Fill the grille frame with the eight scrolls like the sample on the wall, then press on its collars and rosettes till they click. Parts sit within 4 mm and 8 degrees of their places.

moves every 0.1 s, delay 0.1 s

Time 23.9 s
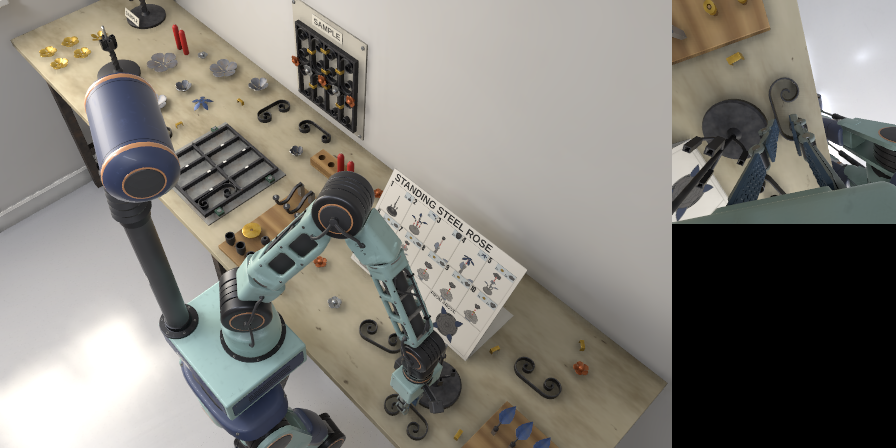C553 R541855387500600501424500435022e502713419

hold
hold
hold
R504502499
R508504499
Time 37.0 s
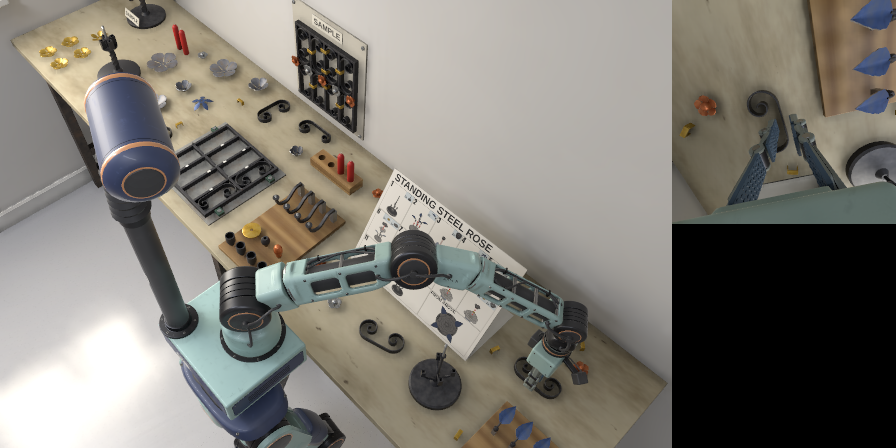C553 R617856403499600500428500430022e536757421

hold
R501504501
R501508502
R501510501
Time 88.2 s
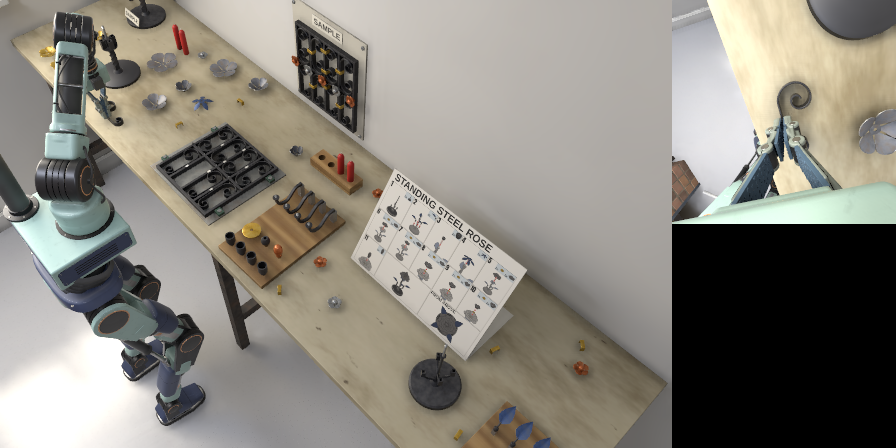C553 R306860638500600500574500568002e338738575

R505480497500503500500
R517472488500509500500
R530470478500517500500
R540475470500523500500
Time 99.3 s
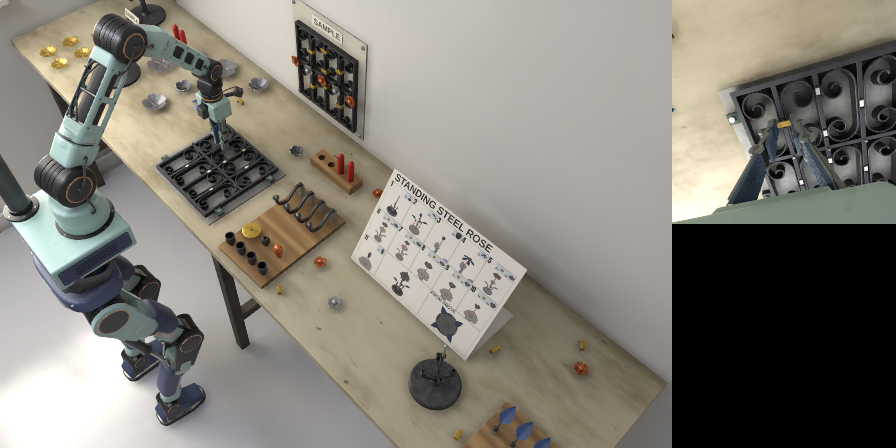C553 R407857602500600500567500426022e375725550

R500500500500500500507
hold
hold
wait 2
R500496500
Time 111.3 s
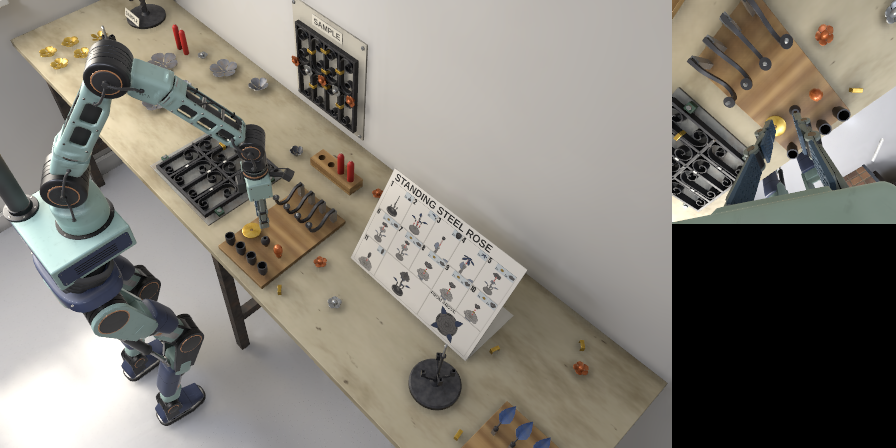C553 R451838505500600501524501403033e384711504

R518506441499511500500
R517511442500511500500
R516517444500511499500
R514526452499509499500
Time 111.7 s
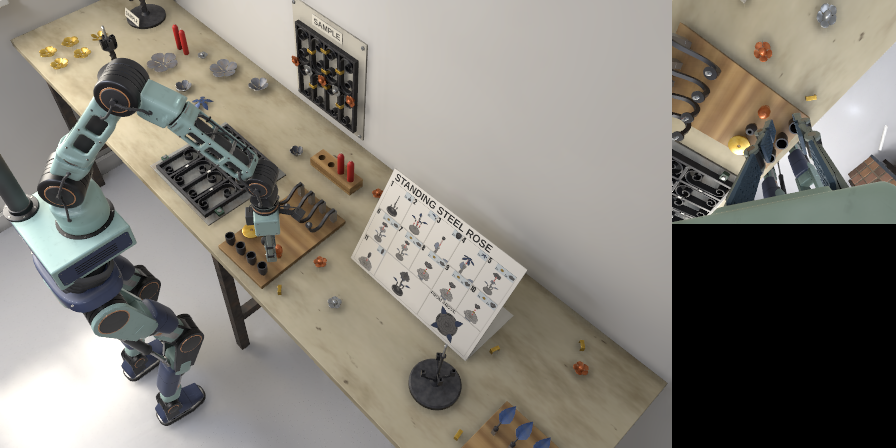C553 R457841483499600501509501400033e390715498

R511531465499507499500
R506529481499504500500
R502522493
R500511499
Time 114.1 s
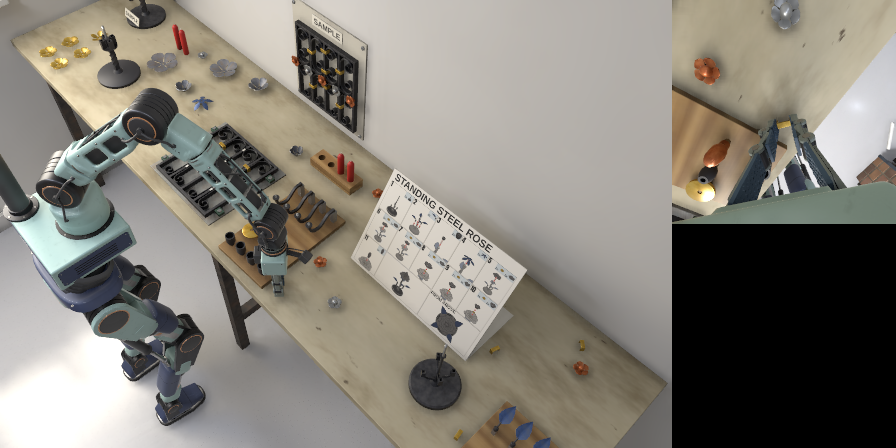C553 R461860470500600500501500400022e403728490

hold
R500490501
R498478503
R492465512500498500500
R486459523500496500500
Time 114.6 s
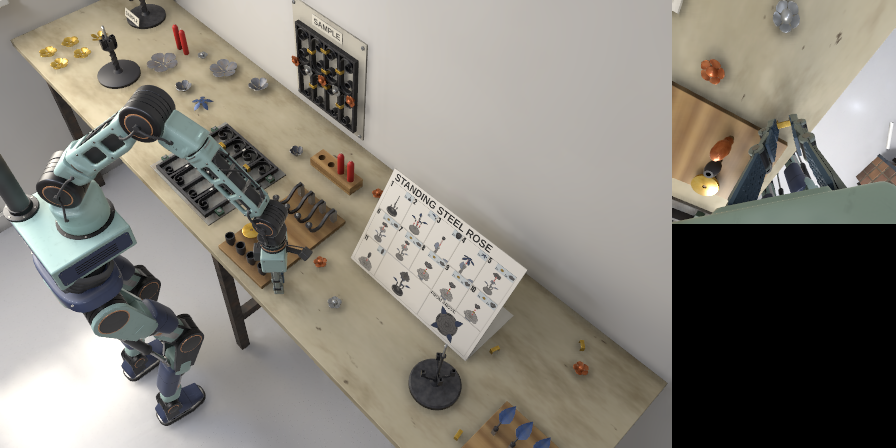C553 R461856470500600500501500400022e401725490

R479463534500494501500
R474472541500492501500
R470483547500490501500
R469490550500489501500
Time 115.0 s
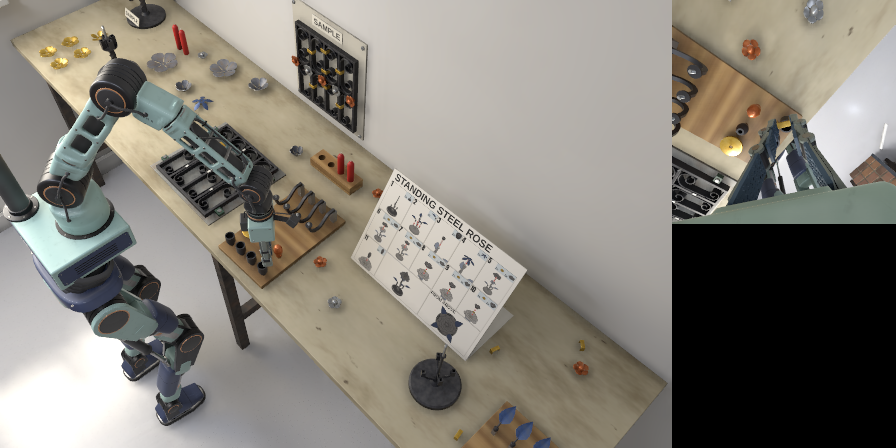C553 R451839486501600500512500401022e383711499

R469495552500489501500
R469497552501488501500
R469500552501488501500
R470501551500488500500
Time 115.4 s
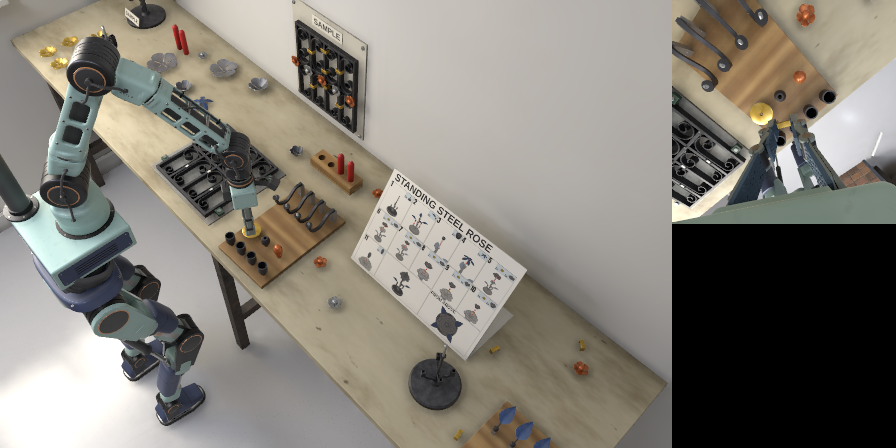C553 R437837509500600500529500404022e373706506

R470503552500488500500
R469504553501487501500
R470506551501488501500
R471507552501488501500
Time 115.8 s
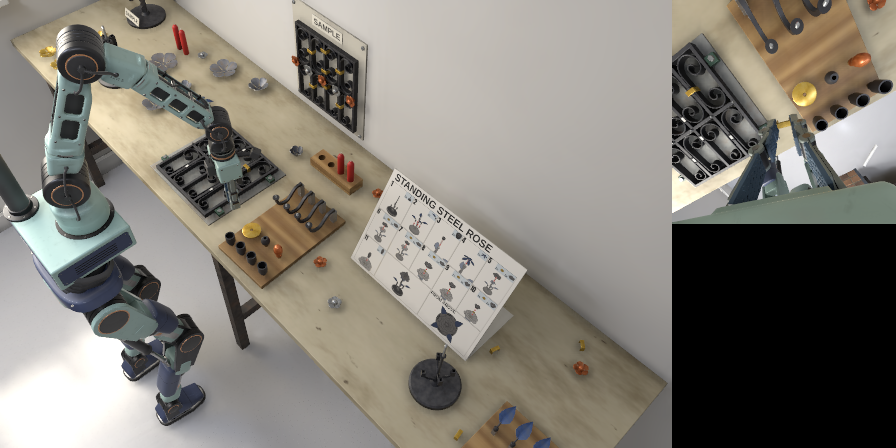C553 R424839532500600499547499411022e368704512

R470509553500489500500e499503515
R471510553500490500500e501504517
R472510551501491500500e501506521
R472511552501492501500
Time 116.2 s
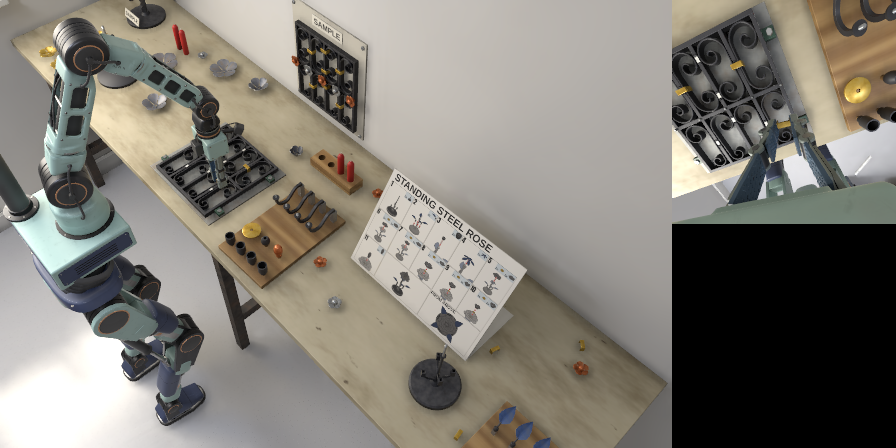C553 R411843555500600499560499420022e368706521

R474515547501494501500
R479518538501496500500
R487519523501497500500
R495518510
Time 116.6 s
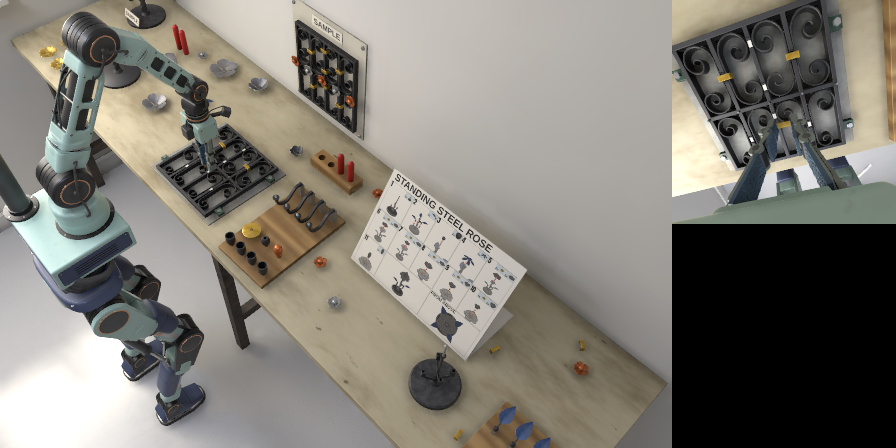C553 R401850573500600499566499425022e370711532

R499511502
hold
hold
hold
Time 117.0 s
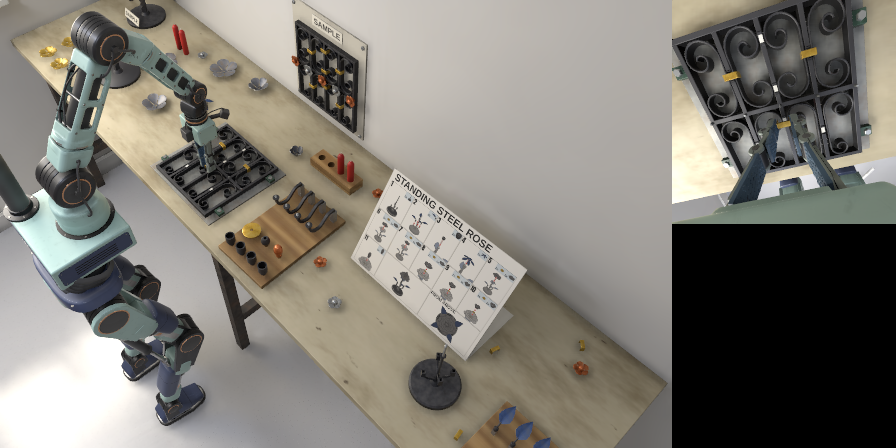C553 R401853574500600500567500426022e371712533

hold
R500502499
R500504499
R500505499
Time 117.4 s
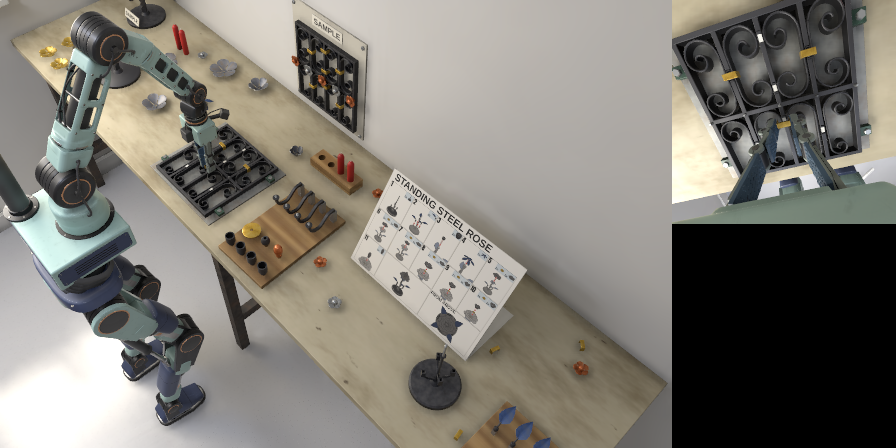C553 R400854574500600500567500426022e371712533

R500505499
R500506500
R500507500
hold
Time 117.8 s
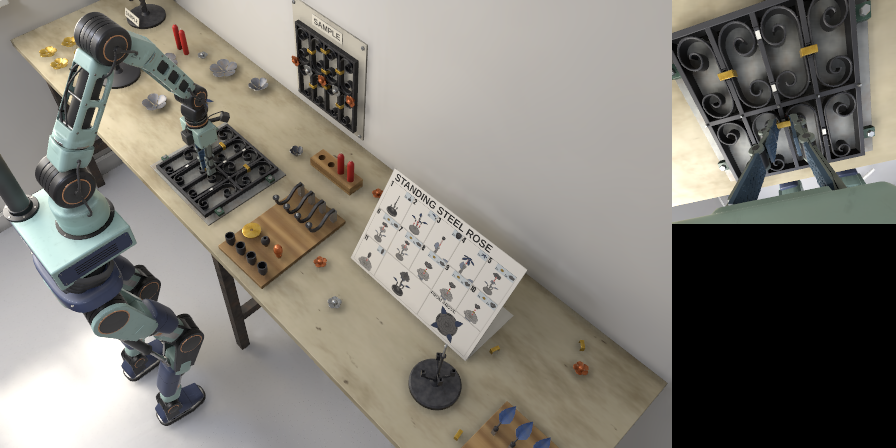C553 R401857574500600500567500426022e373714535

hold
R500500500
hold
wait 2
R500500500500500500510
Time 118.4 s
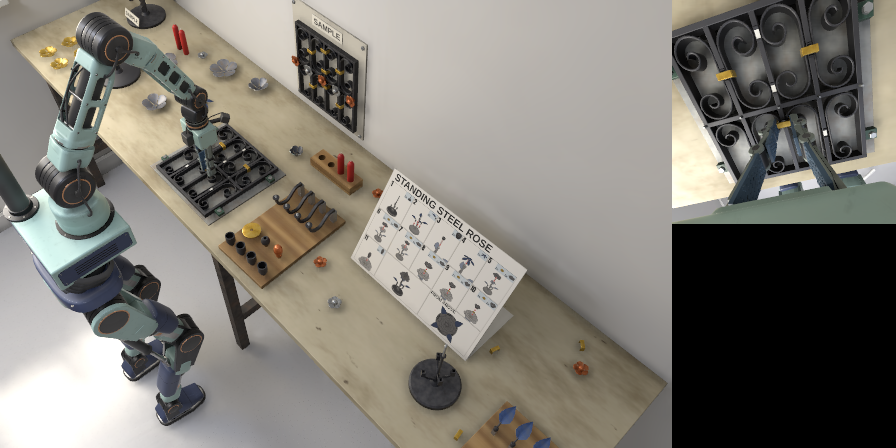C553 R400857574500600500567500426022e373714535

R500500500500500500507
hold
hold
hold
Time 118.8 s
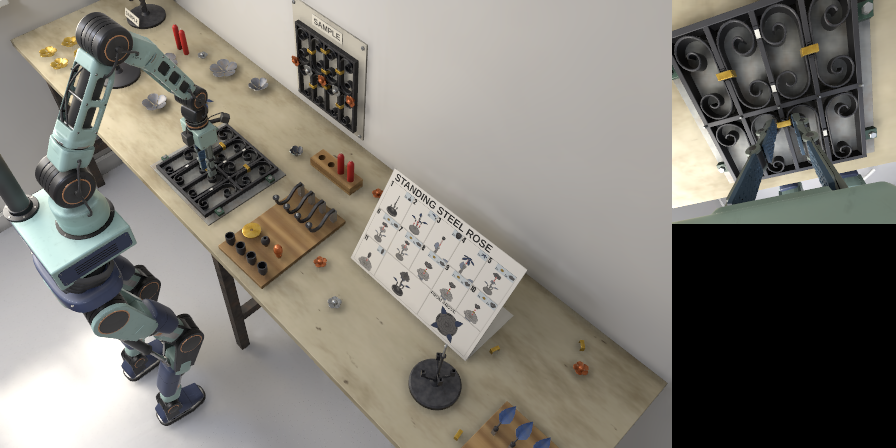C553 R400857574500600500567500426029e373714535

hold
R500497500
R500494500500500500483
R500495500
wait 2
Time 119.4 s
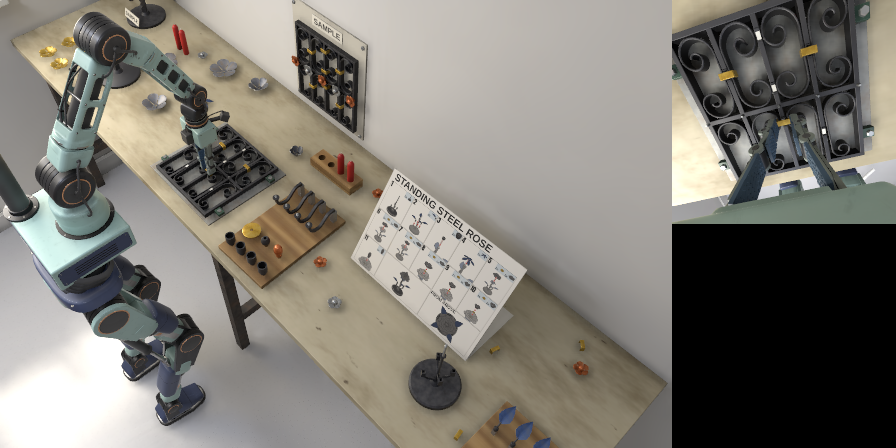C553 R400855574500600500567500426017e372713534

hold
R500502500
R500504500
R500507500
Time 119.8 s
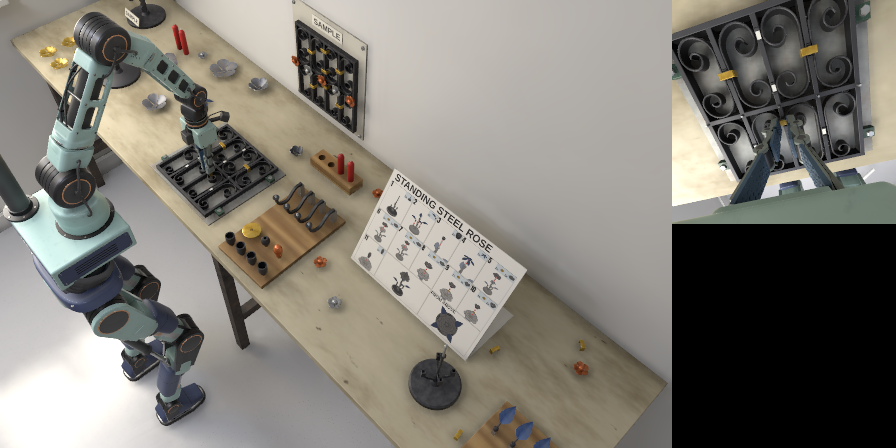C553 R400856574500600500567500426012e372713534

R500508500
R500511500
R500514500
R499514500
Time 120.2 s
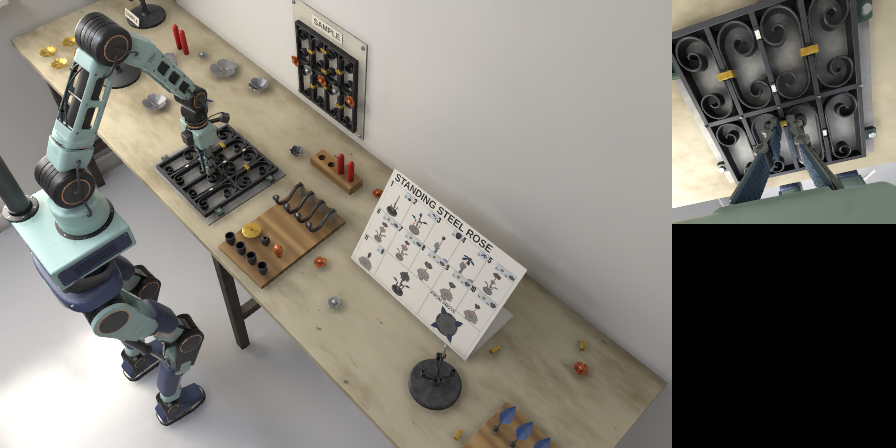C553 R401857574500600500567500426012e373714535

hold
hold
R500498498500501500505
R502483494500502500520
R505474479500506500500
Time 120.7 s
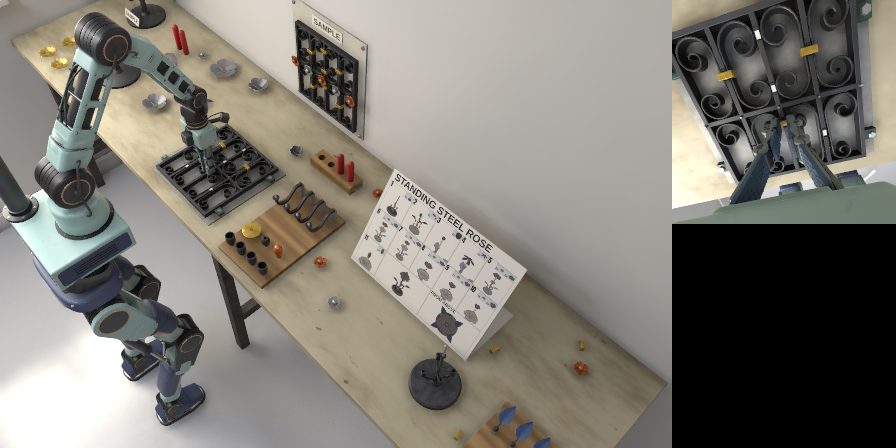C553 R401857574500600500567500425013e372713535

R508474462500511500500
R512482451500515500500
R512487445500518500500
R512492444500518500500
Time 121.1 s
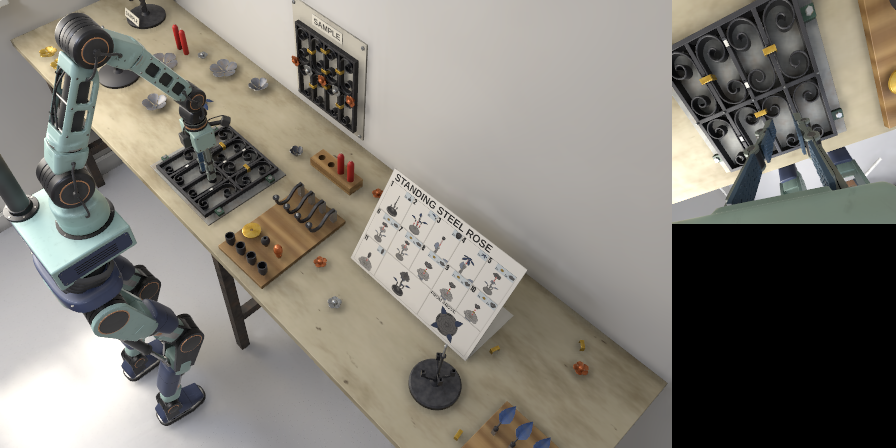C553 R404847559501600500555500416032e366706523

R513494444499518500500
R514497443499518501500
R513498443499517501500
R513499443499517500500
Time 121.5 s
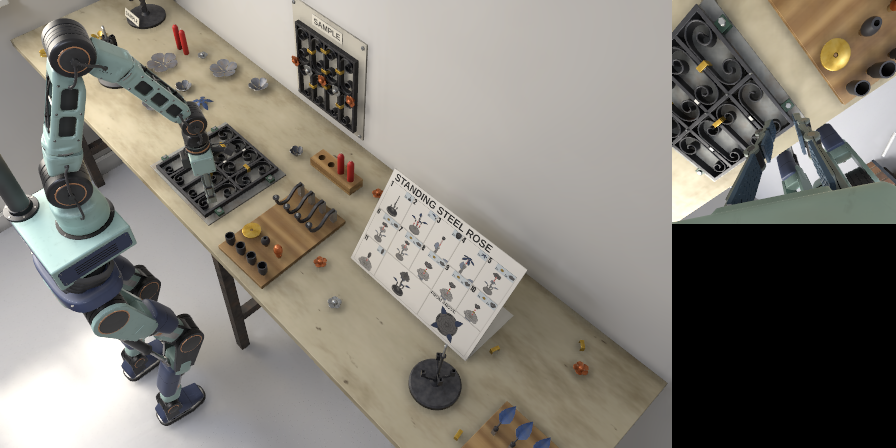C553 R410844531500600501527501404032e363702510

R512500446499517500500
R509500457499514500500
R507501470499510500500
R504501485
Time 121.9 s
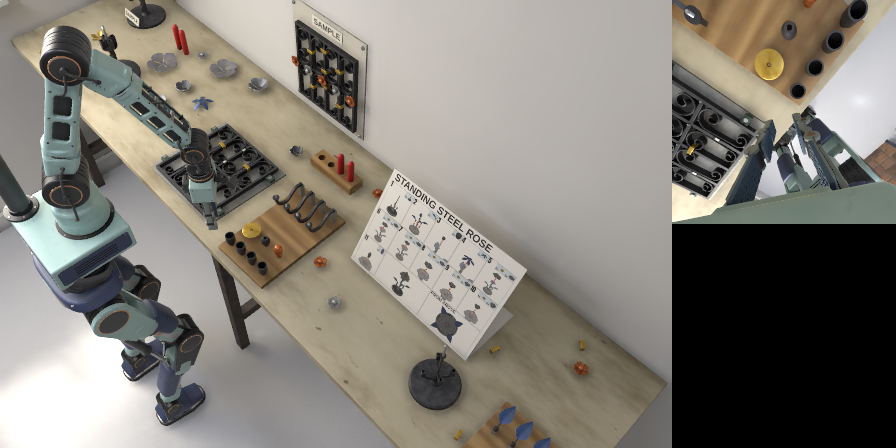C553 R415843510500600501504501400032e364702505

hold
R500500500
hold
hold
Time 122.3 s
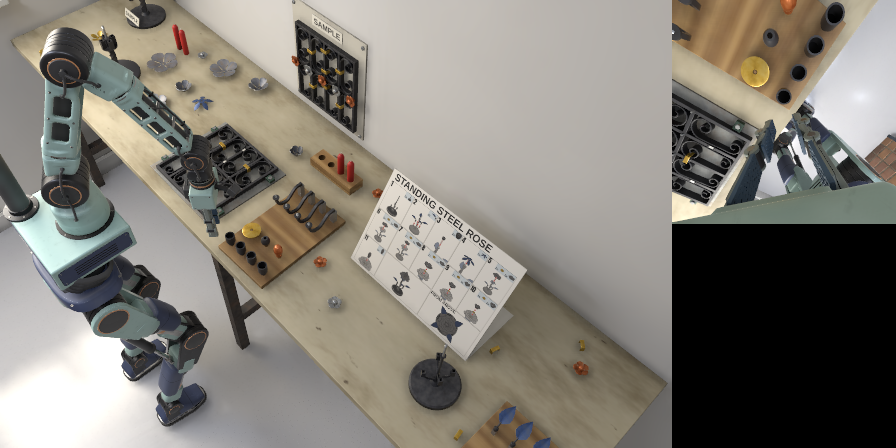C553 R415844508500600500502500400032e365702505

B500497500
B500492500
B500486500
B500480500
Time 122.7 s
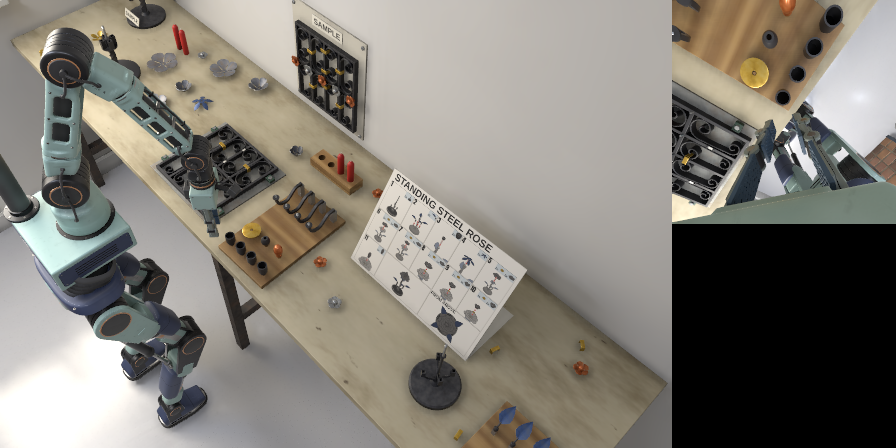C553 R417844507500600500502500400032e367702503

B500475500
B499471500
B499468501
B500466501
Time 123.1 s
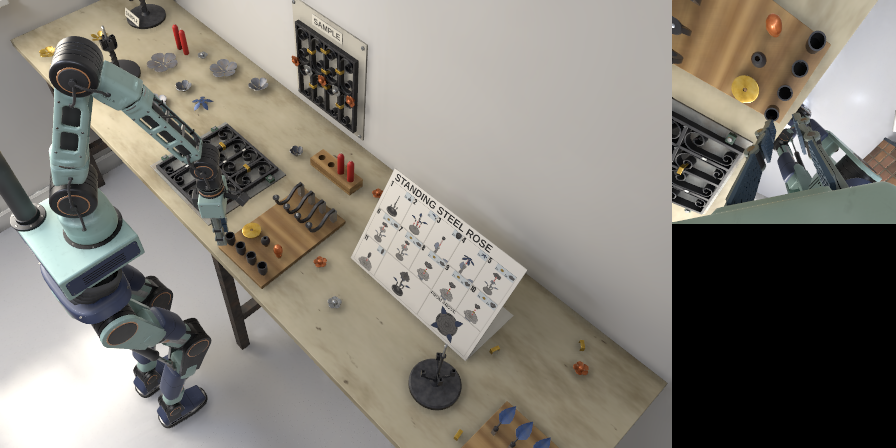C553 R424844498500600500502500400032e374702494

B500465500
B499464500
B499465500
B500466501
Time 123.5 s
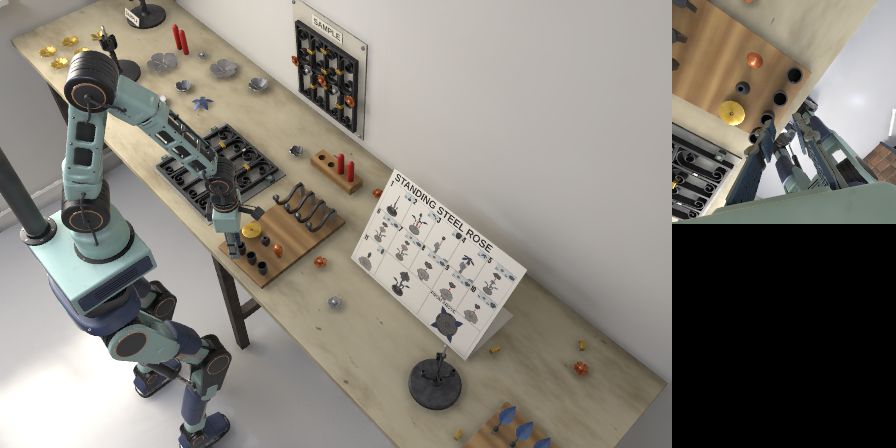C553 R434844487500600500502500400032e385702482

B500468500
B500472500
B500476500
B500481501
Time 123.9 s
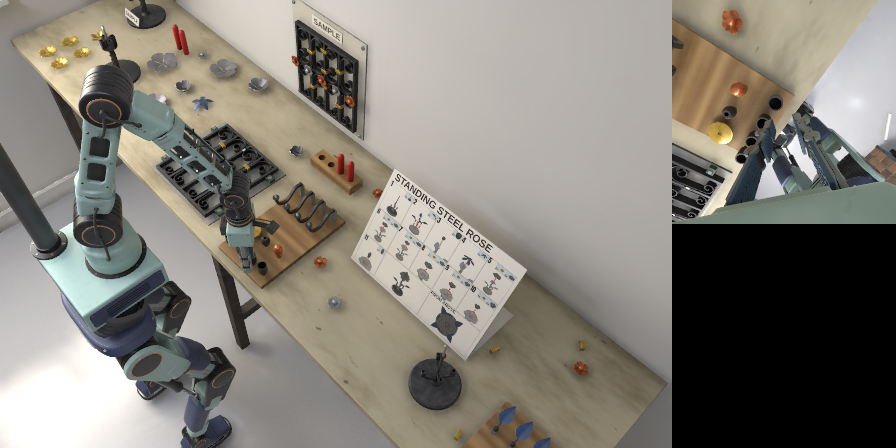C553 R443844477500600500502500400032e393702473

B499486500
B499492500
hold
B502497500
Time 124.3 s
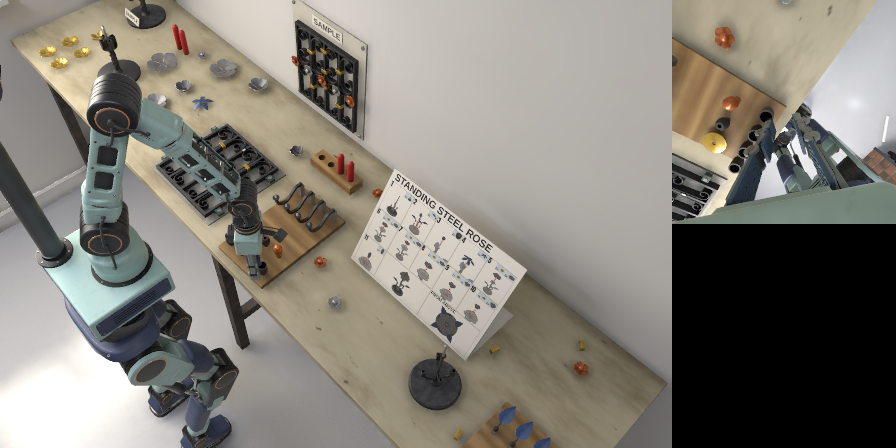C553 R447844473500600500502500400032e396702470

B503494500
B504489500
B506485500
B507481500
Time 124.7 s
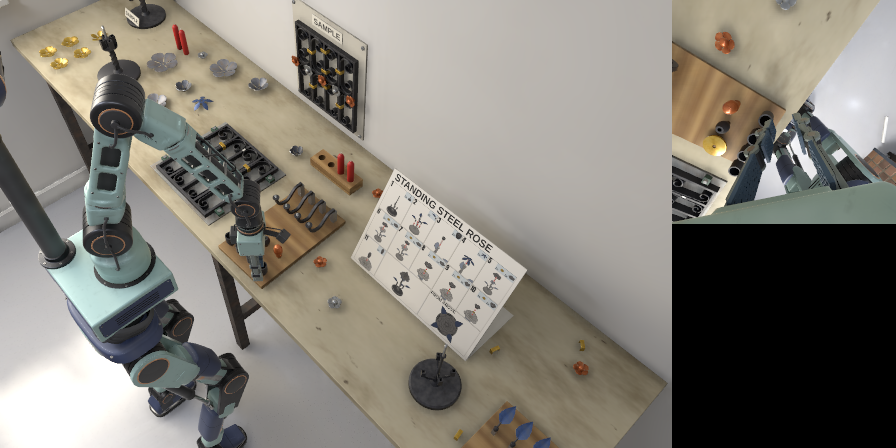C553 R450844472500600500502500400032e400702468

B509478500
B510475501
B511472501
B512469500
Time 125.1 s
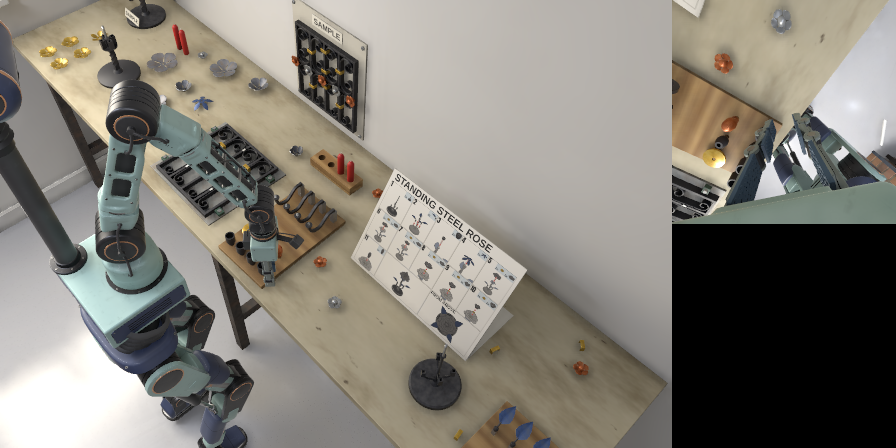C553 R458844468500600500503500400032e407702464

B513467500
B513465500
B514464500
B515462501
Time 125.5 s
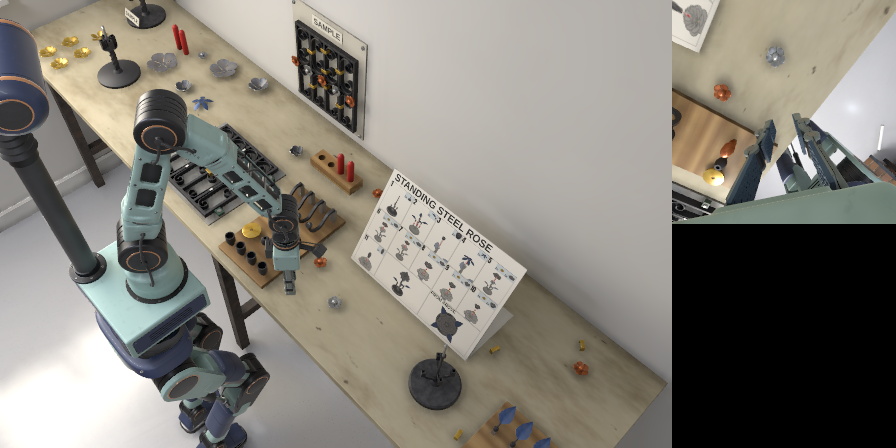C553 R472844461500600500503500400032e421702458

B515461501
B515462500
B515463500
B515463501
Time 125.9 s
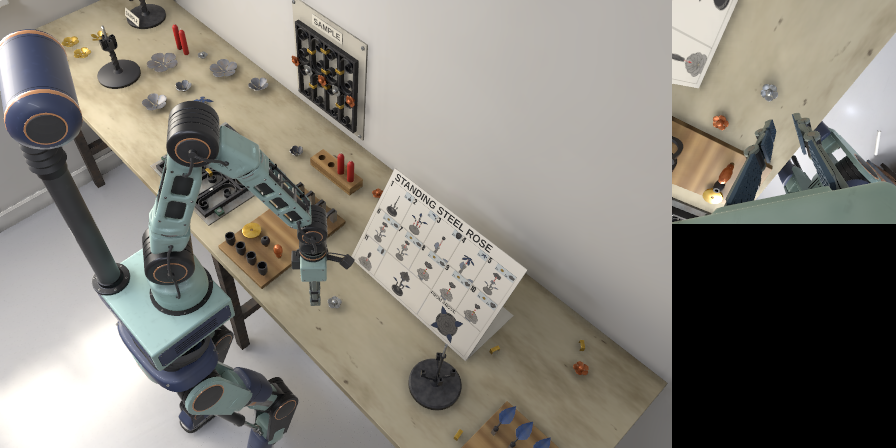C553 R488844454500600500503500400032e437702450

B514463501
B513465500
B512467500
B512470500
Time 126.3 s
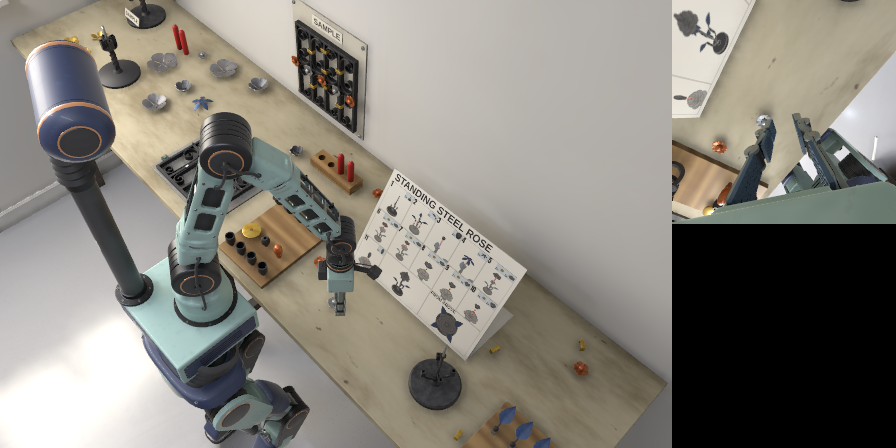C553 R503844446500600500503500400032e452702443

B511473500
B510476500
B508478501
B507482501
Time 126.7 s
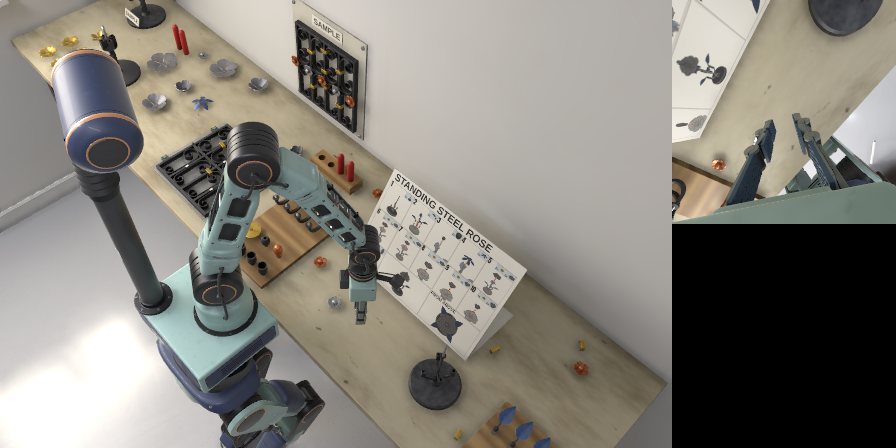C553 R516844440500600500503500400032e466702436

B505486500
B504490500
B502494500
hold
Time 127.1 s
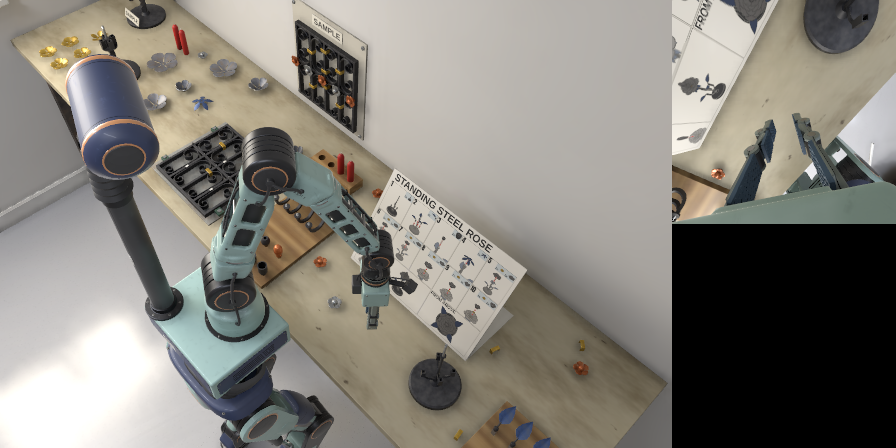C553 R521844438500600500503500400032e470702434

hold
hold
hold
R500500498
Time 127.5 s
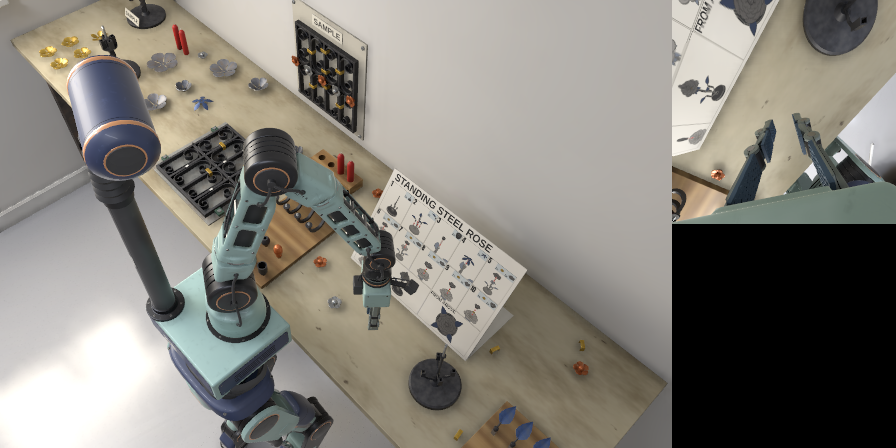C553 R521844438500600500503500400032e471702434

R502500491
R504501480500501500500
R508501465500503500500
R511501453500506500500
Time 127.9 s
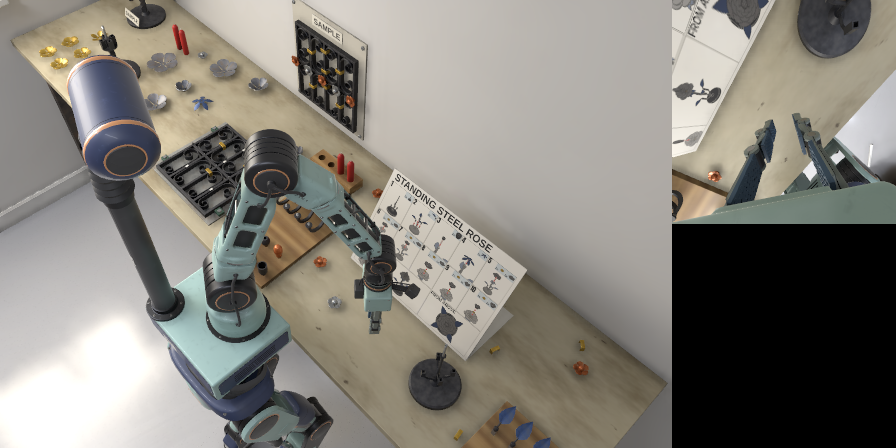C553 R522844433500600500502500400032e471702432

R512501445500509500500
R513502442500512500500
R515502443499515500500
R518503445499516500500
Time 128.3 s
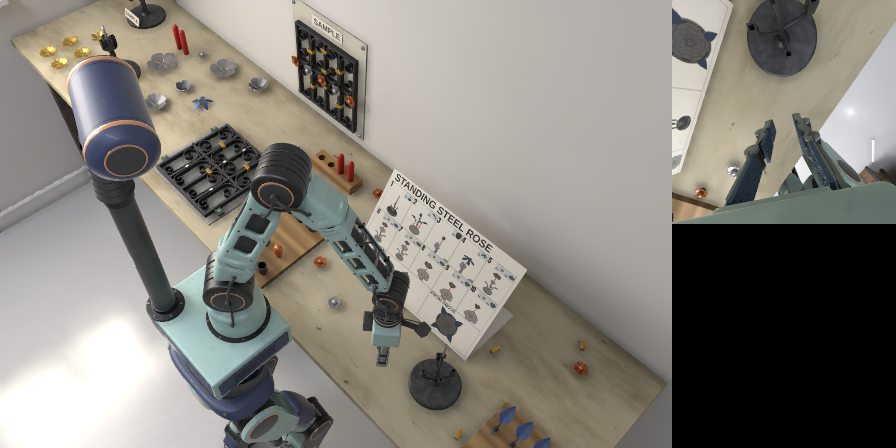C553 R527844411500600501490501401032e477704425

R524503446499518500500
R530504448499519500500
R537504454499519500500
R542505460499518499500
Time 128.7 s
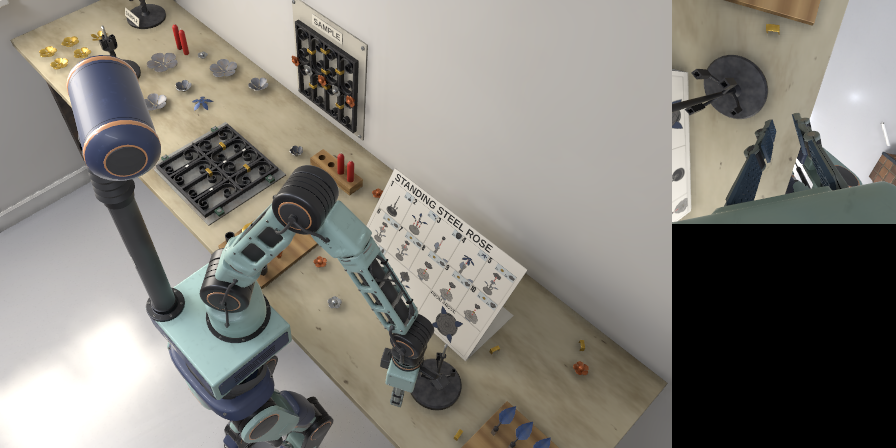C553 R537845387499600501464500407032e488710418

R548506470499517499500
R552508479499515499500
R550511491499511499500
R542514500499507499500
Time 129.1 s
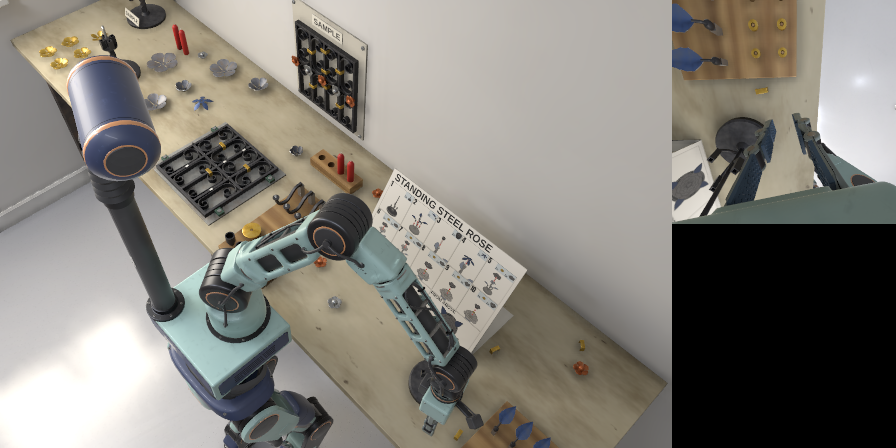C553 R557848373499600501442500419032e503722413

R525516503499504499500
R510516502
R503510501
hold
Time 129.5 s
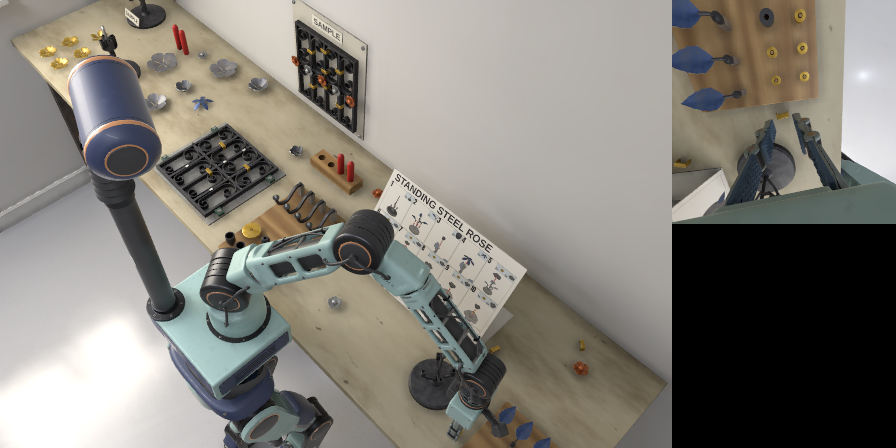C553 R569855373499600500436499423032e512732412

hold
hold
hold
R502502498
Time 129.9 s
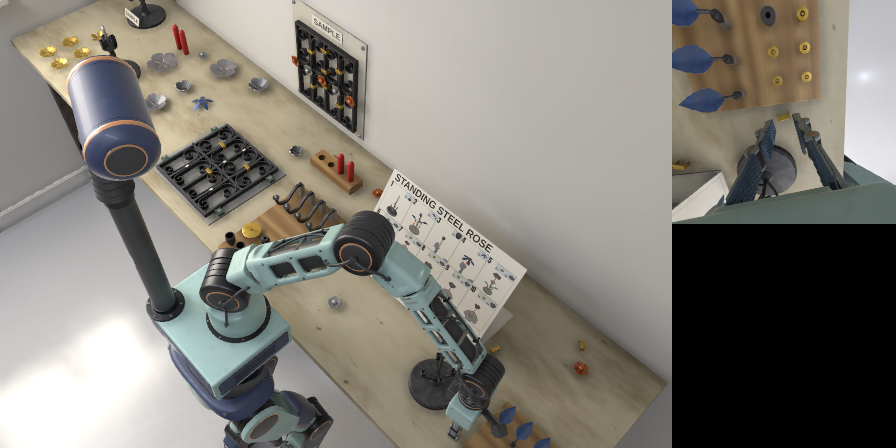C553 R569855373500600500436500423032e512732412

R503505497
R502509497
R500511499
R500509500
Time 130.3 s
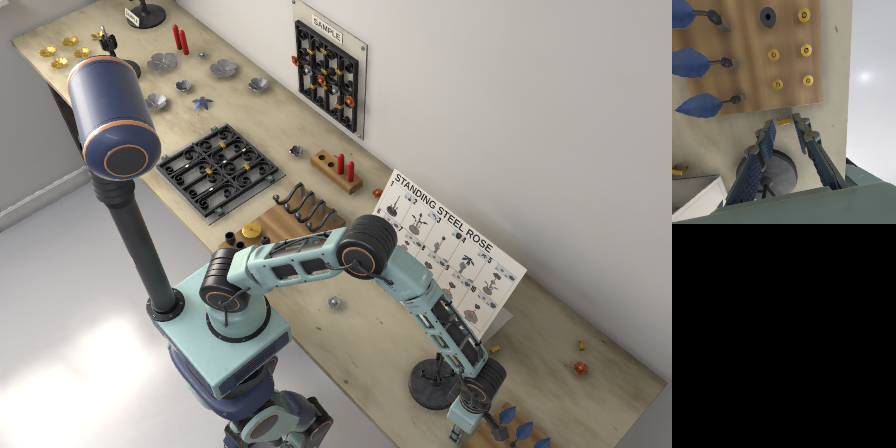C553 R570859372500600500436500423032e513735411

R500505500
R500502500
hold
R500500500501500500467
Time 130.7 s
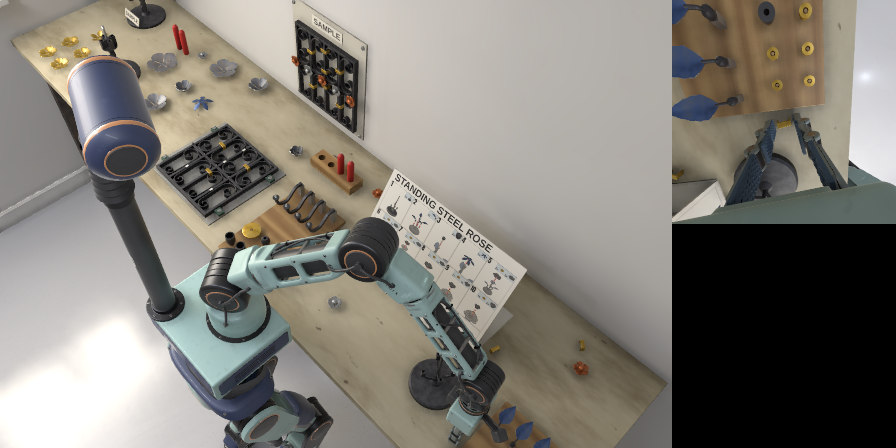C553 R570860372500600500436500423032e514735411

R500500500
hold
hold
hold
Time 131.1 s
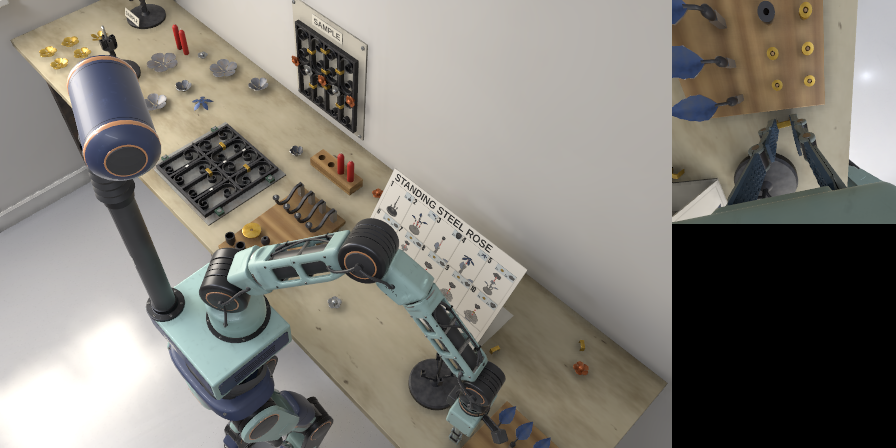C553 R570860372500600501436500423023e514735410

hold
hold
hold
R497490501
R492479503
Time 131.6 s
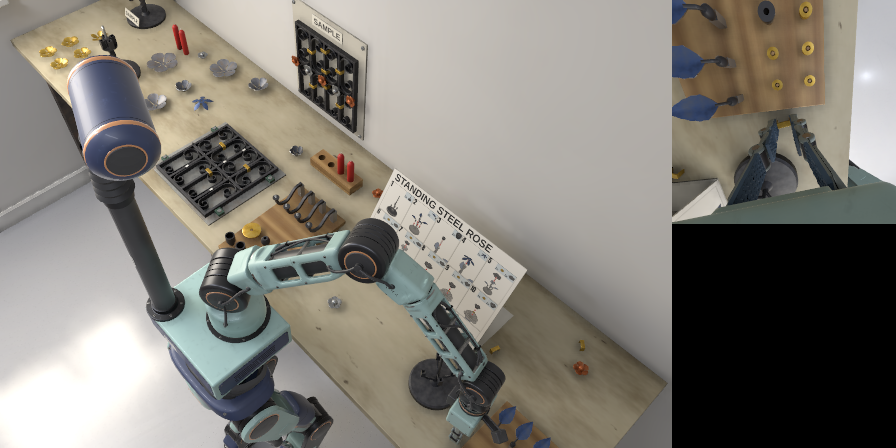C553 R570860372500600501436500423022e513734411

R476473508500498500500
R459473514500496500500
R449476521500495500500
R446480527500494501500
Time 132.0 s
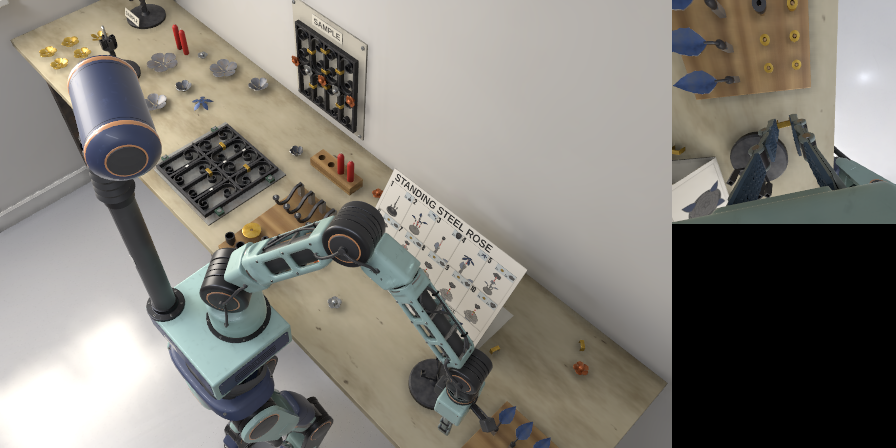C553 R560850375501600500438501421022e505724414

R449485533500493502500
R453487539501492502500
R457488546501492501500
R463489550500491501500
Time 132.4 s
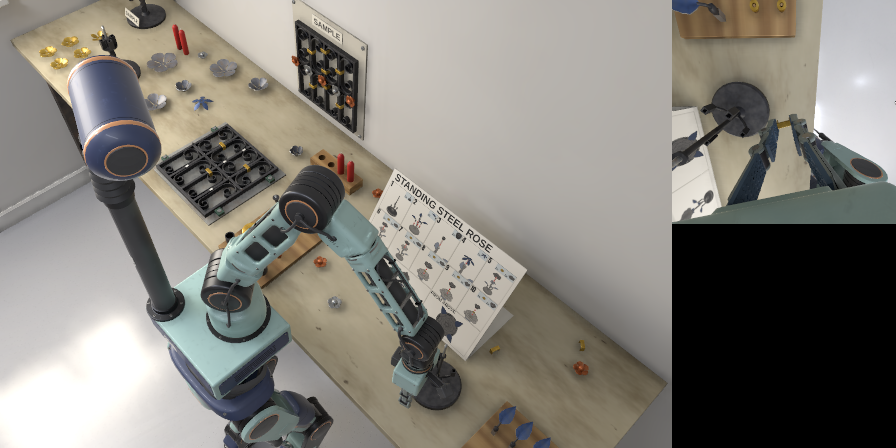C553 R538843390501600500447501415022e486709421

R468491554500490501500
R472493556501490501500
R474493558501489501500
R476494558500489501500
